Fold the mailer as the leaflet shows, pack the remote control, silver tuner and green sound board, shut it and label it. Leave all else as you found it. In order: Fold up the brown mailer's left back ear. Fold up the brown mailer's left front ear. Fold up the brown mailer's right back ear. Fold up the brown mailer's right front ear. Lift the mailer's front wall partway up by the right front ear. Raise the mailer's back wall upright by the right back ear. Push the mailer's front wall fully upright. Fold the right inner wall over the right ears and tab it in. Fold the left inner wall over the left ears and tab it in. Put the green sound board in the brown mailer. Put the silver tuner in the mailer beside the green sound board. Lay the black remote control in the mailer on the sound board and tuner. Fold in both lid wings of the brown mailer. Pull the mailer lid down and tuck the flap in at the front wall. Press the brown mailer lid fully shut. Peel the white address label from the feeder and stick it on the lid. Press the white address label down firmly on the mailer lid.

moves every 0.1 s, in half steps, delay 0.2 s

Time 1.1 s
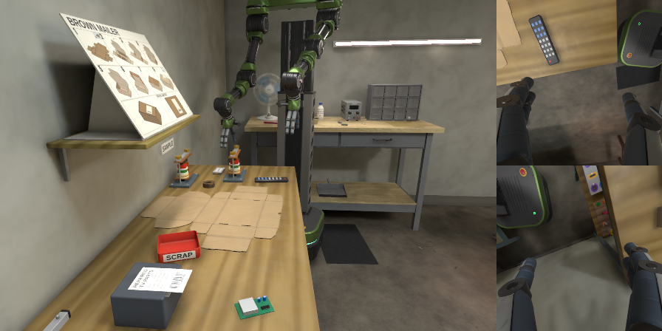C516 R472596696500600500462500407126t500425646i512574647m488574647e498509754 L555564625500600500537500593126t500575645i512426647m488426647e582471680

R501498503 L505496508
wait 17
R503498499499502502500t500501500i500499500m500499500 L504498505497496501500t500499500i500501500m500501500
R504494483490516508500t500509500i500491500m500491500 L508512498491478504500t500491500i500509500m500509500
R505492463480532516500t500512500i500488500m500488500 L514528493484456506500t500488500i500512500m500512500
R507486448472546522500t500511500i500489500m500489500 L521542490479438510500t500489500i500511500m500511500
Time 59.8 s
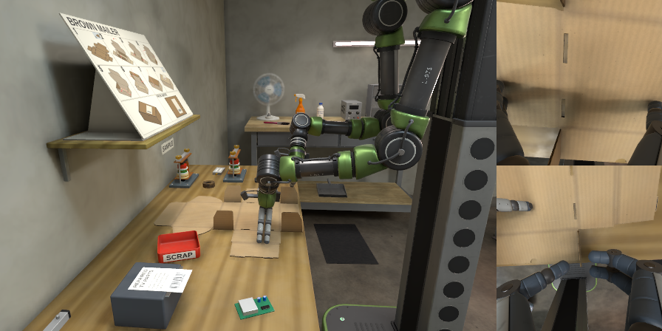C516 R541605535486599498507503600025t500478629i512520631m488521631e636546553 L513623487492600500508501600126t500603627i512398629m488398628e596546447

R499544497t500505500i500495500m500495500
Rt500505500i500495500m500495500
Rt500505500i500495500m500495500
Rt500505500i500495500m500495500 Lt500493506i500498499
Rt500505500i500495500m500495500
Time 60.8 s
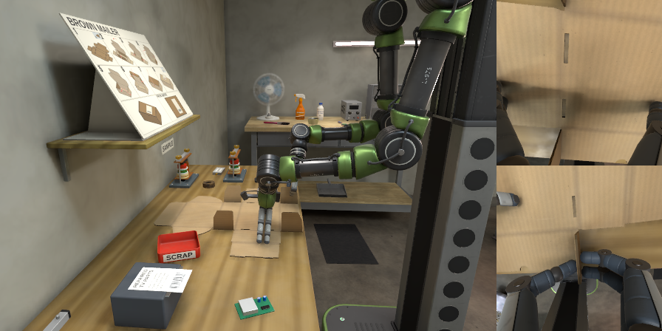C516 R541613535486599498507503600001t500491630i512509631m488509631e635546553 L513624487492600500508501600126t500604626i512397628m488398628e596546447

Rt500504496i500497497m500497497
Rt500507494i500495496m500495496 Lt500491508
Ri500494496 Lt500490508
Rt500507496m500494497 Lm500512508
hold
Lt500490508
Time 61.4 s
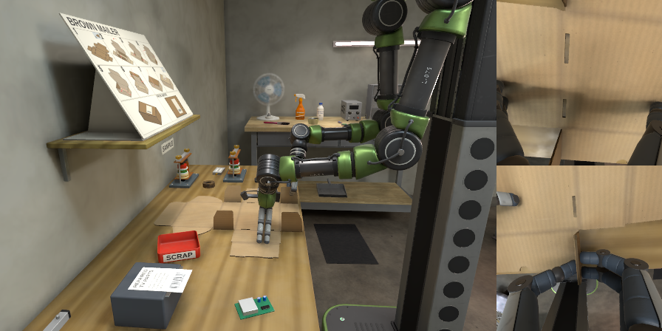C516 R541613535486599498507503600000t500492629i512508630m488508630e635546553 L513623487492600500508501600126t500604626i512398629m488398629e596546447

hold
R499500497 Lm500511508
Li500499499
R497498498
R484488499499500494500 Lt500490508
R469478499498502489500
R456474503498502485500
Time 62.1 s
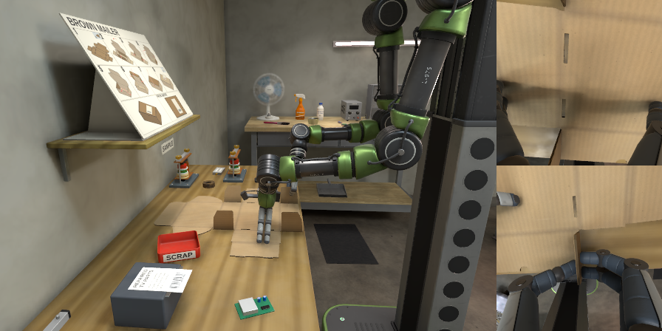C516 R541613535486599498507503600000t500492629i512508630m488508630e635546553 L513623487492600500508501600126t500603626i512398629m488398628e596546447

R446476503499502483500
R440482505499500483500
R437488502499500483500 Lt500490508
R437496502497500482500
R437506502497500482500 L514522497
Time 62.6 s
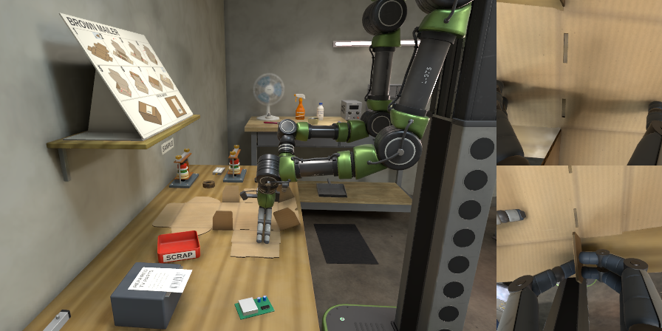C516 R532609536498600497508503600000t500492629i512507630m488508630e620547553 L512623487492600500506501600126t500603627i512398629m488398628e596546447

R438516503497500482500
R443526504499500483500
R448536503500500481500
R457542501499502483500t500505497i500496498m500495498
R471534501499502487500t500501499i500498499m500498499
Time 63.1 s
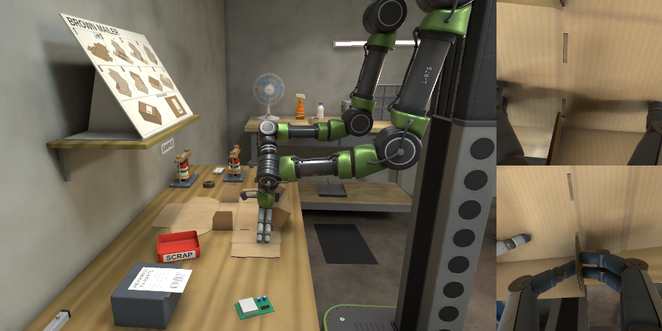C516 R521612537511599496508503600000t500493628i512508630m488509630e601545554 L512623487492600500506501600126t500603627i512398629m488398628e596546447

Rt500499500i500501500m500501500 Lt500490508
Rt500497501i500502500m500502501
Rt500496501i500503500m500503501
Rt500496500i500504500m500504500
Rt500489501i500511500m500510500
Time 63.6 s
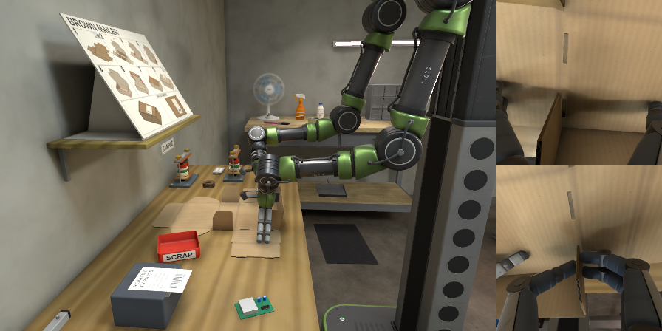C516 R517616537517598495509504600003t500490628i512510630m488511630e593543554 L512623487492600500506501600126t500603627i512398629m488398628e596546447

hold
Rt500492501i500507500
hold
R500492500
R500448500502500508500
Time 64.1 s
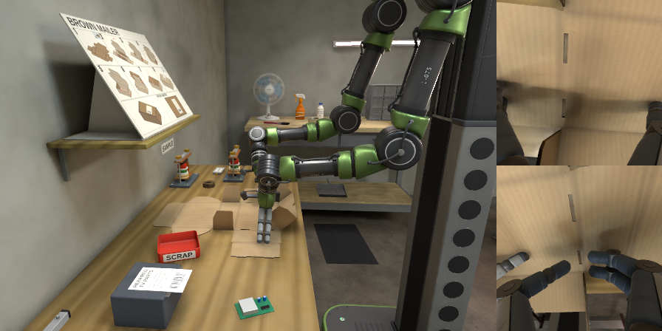C516 R517616537517598495509504600024t500479630i512520631m488520631e593543554 L512623487492600500507501600126t500603627i512398629m488398628e596546447

R493404500501500517500
R457392504503500525500 Li500499499
R415412507502500527500
R372450511502500527500
R351480514503500525500
